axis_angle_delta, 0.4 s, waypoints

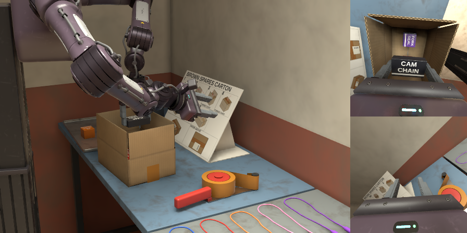R 521 -118 1098, 86 39 -33, 11 -76 -64, 50. L 303 65 1013, 0 0 -100, -93 -37 0, 84. Base. Camera 162 -1506 1511, 17 94 -30, 98 -18 -1

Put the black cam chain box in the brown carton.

right position: 0.0 0.1 0.0; rotation: -0.23 0.00 0.97 1.0
left position: 0.0 0.3 -10.9; rotation: 0.11 0.91 -0.40 3.0; gripper: 7.4
base: 0.0 0.0 0.0
